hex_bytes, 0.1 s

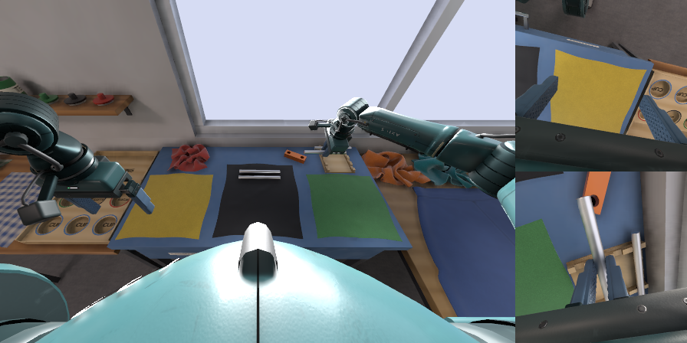R 260 445 492, 1 95 30, 0 -30 95, 14. L -296 331 186, 0 100 0, -100 0 0, 110. Base. Head 0 49. Camera 1320, 0 75 66, 100 0 0

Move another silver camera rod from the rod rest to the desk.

8DA78F7EB852807812ED0800800800800800800000800800800800800
